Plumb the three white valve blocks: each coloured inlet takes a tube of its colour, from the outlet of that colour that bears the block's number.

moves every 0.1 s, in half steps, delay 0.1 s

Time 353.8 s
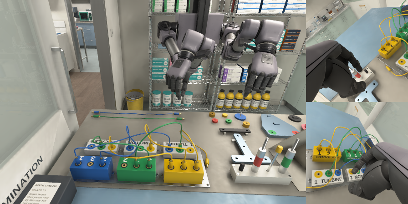C529 R535576405505599490437495422010t515529624i522564626m505543575r489540566l473538559e551578494 L592565391489599499533505594011t515472624i522435626m505456574r489460566l473463559e611551486

B512527520
B507515511
hold
hold
hold
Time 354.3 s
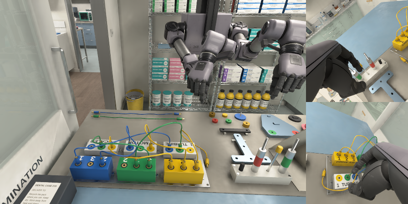C529 R552576399505599490441495420010t515529624i522564626m505543575r489540566l473538559e566578488 L610565387489599498528505596011t515472624i522435626m505456574r489460566l473463559e626551483

hold
hold
hold
hold
hold
R503506495498490507500
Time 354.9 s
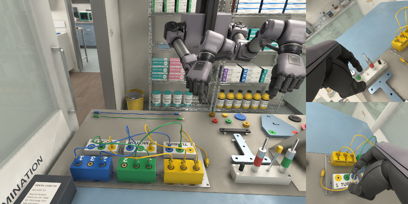C529 R552576399505599490441495420010t515529624i522564626m505543575r489540566l473538559e565578488 L610565387489599498528505596011t515472624i522435626m505456574r489460566l473463559e625551484

R506512490495480512500
R510520485495466520500
R512522482492456525500
R513526480491452529500
R511526480489452528500
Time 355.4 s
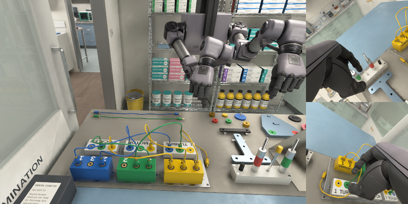C529 R553580396493599485465484408010t515529624i522564626m505543575r489540566l473538559e566582491 L610565387489599498528505596011t515472624i522435626m505456574r489460566l473463559e625551484

R511528480489452528500
R511528480489452528500
R511530480491452529500
R511528480491452527500
R511526480491452527500
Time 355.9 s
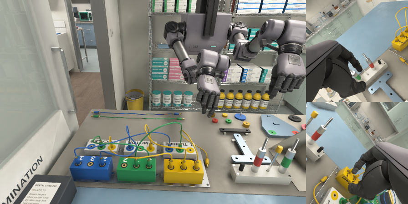C529 R556587390478593471511473404010t515529624i522565626m505543575r489540566l473538559e565588496 L610565387489599498528505596011t515472624i522435626m505456574r489460566l473463559e625551484

R511528480491450527500
R509528481489450528500
R507530481489452528500
R509530481491452527500
R509530479491452529500
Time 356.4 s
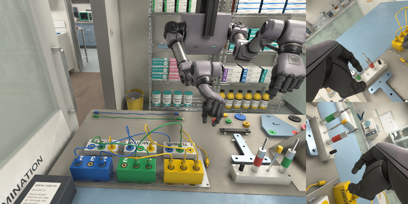C529 R558594385472583452556474422010t515529624i522565626m505543575r489540566l473538559e561592497 L610565387489599498528505596011t515472624i522435626m505456574r489460566l473463559e625551484

R509530479491450529500
R507538481491450529500
R507548481491450527500
R507562481490454525500
R505578486493466519500
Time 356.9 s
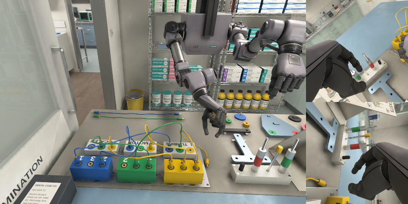C529 R561603379477572435589488455010t515529624i522565626m505543575r489540566l473538559e554593496 L610565387489599498528505596011t515472624i522435626m505456574r489460566l473463559e625551484

R502586493497482511500
R502572499
R500546500
hold
R498508501
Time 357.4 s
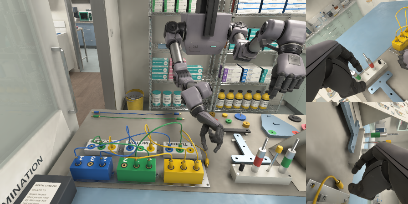C529 R562620377480569430594493466010t515529624i522565626m505543575r489540566l473538559e550595496 L610565387489599498528505596011t515472624i522435626m505456574r489460566l473463559e625551484

R500500500
hold
hold
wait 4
R499504498
R497510497
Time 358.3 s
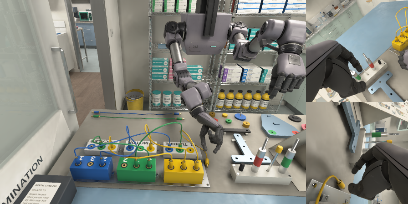C529 R562620377480569430594493466010t515529624i522565626m505543575r489540566l473538559e550595496 L610565387489599498528505596011t515472624i522435626m505456574r489460566l473463559e625551484

R494516493502500499500
R493522489
R494522487
R495524489502498499500
R494522491
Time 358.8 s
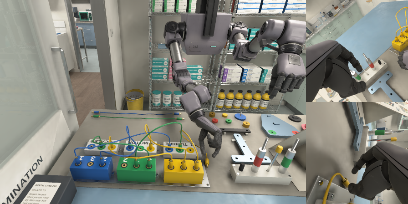C529 R560624375480570431594493466010t515529624i522565626m505543575r489540566l473538559e549593495 L610565387489599498528505596011t515472624i522435626m505456574r489460566l473463559e625551484

R494520491502500499500
R496512493
R499508496
hold
R498506501t501499501
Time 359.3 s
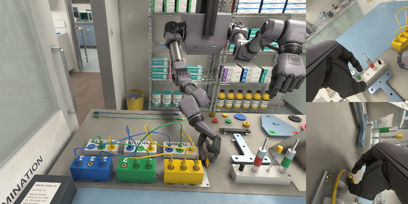C529 R559628373481571432594493466010t514529624i522565626m505543575r489540566l473538559e548591492 L610565387489599498528505596011t515472624i522435626m505456574r489460566l473463559e625551484

Rt502499501
hold
Rt502501501i500498500
Rt502504500i500495500
Rt501505500i499495500
Rt501506500i499494500
Rt502506500i500494500
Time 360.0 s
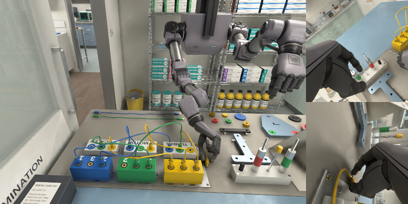C529 R559628373480570432594493466006t513531625i522561626m505543575r489540566l473538559e548590492 L610565387489599498528505596011t515472624i522435626m505456574r489460566l473463559e625551484

Rt502506500i499494500
Rt502507500i500497500
Rt503506498i500495498m500500499
Rt503509497i499492496m500500497r500500498l500500498
Rr500500497
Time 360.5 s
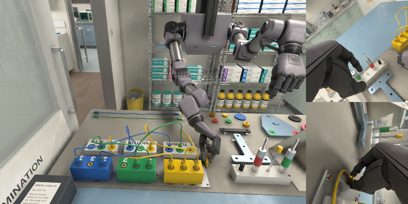C529 R559628373481570432594493466000t513535626i521557626m505543575r489540566l473538559e548590492 L610565387489599498528505596011t515472624i522435626m505456574r489460566l473463559e625551484

Rt503511497i499490497m500500497l500500497
Rm500500497r500500497
Ri499491497m500500497r500500497l500500498
hold
Rm500500497r500500497l500500498
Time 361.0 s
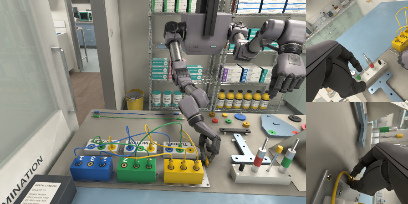C529 R559628373481571432594493466000t512535625i521555626m505543570r489540561l473538556e548590492 L610565387489599498528505596011t515472624i522435626m505456574r489460566l473463559e625551484

R501504502501500498500
R502502501500502494500
R504500501496504486500m500501498r500501499l500501498
R508498500495504481500
R508498500495504481500
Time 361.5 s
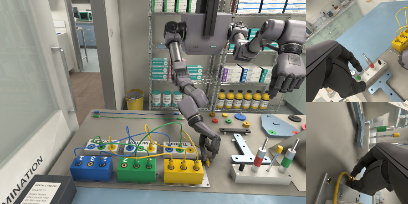C529 R560628373483571432593489465000t512536625i521555626m505544566r489540558l473538554e547591493 L610565387489599498528505596011t515472624i522435626m505456574r489460566l473463559e625551484

R510498499496504485500t503509498i499493498m500500499r500501499l500501500
R510500499497502490500t503507498i499495498m500500501r500501500
Rr500500501l500500501
Ri500494498m500500502r500500502l500499502
R502500499
